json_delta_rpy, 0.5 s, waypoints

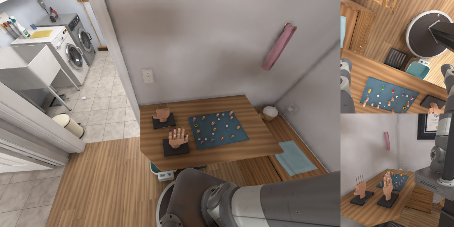R 242 -362 380, 1 1 -100, -77 64 0, 152, tips 0 -93 176, 30 124 158, 0 90 178, -30 124 158. Base. Head 20 54. Camera 9 182 879, 55 20 -81, 34 -94 0

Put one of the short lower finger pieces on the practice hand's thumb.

{"arm": {"position": {"x": 172.5, "y": 103.1, "z": -8.3}, "rotation": {"roll": 5.3, "pitch": -4.6, "yaw": 28.0}, "thumb": {"thumb_x": 0.0, "thumb_y": 0.2, "thumb_z": 0.1}, "index": {"index_x": 0.0, "index_y": 0.3, "index_z": -0.3}, "ring": {"ring_x": 0.0, "ring_y": 0.3, "ring_z": -0.3}}}
